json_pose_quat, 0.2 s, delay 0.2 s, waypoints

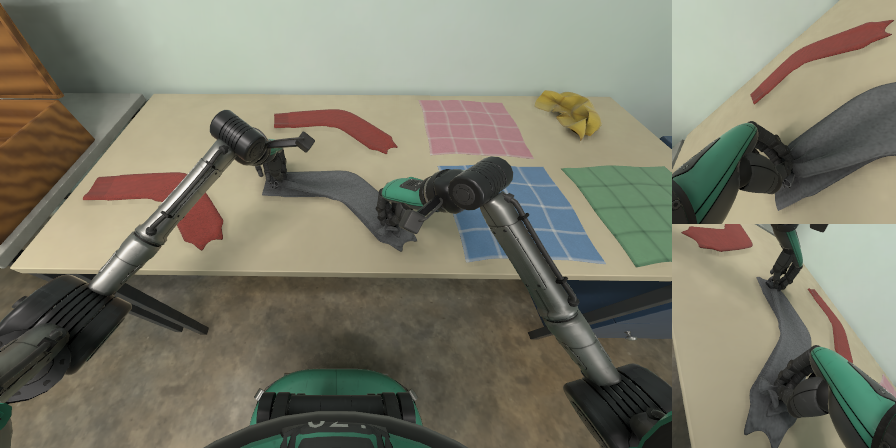R 460 -116 801, -1 0 -100, 80 60 -1, 0, tips 15 49 120, 23 58 126, 4 55 125, -12 50 122, -27 52 109. L 591 139 801, -1 0 -100, -100 -2 1, 0, tips 18 -49 121, 23 -59 126, 5 -54 125, -12 -51 122, -28 -53 109. Base. Head 0 45. Camera 155 0 1237, 57 0 -82, 0 -100 0
{"right": {"position": [0.460, -0.116, 0.801], "rotation": [0.004, -0.450, -0.893, 0.001], "gripper": 0.000, "thumb": [0.015, 0.049, 0.120], "index": [0.023, 0.058, 0.126], "middle": [0.004, 0.055, 0.125], "ring": [-0.012, 0.050, 0.122], "little": [-0.027, 0.052, 0.109]}, "left": {"position": [0.591, 0.139, 0.801], "rotation": [0.002, 0.713, -0.701, -0.002], "gripper": 0.000, "thumb": [0.018, -0.049, 0.121], "index": [0.023, -0.059, 0.126], "middle": [0.005, -0.054, 0.125], "ring": [-0.012, -0.051, 0.122], "little": [-0.028, -0.053, 0.109]}, "base": [0.000, 0.000, 0.000], "head": [0.001, 0.786]}

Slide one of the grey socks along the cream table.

{"right": {"thumb": [0.019, 0.064, 0.111], "index": [0.020, 0.044, 0.119], "middle": [0.004, 0.053, 0.122], "ring": [-0.013, 0.058, 0.122], "little": [-0.029, 0.059, 0.110]}, "left": {"position": [0.591, 0.138, 0.800], "rotation": [-0.001, 0.714, -0.700, -0.004], "thumb": [0.019, -0.064, 0.111], "index": [0.020, -0.044, 0.119], "middle": [0.004, -0.052, 0.122], "ring": [-0.013, -0.058, 0.122], "little": [-0.029, -0.059, 0.110]}, "base": [0.000, -0.001, 0.000]}
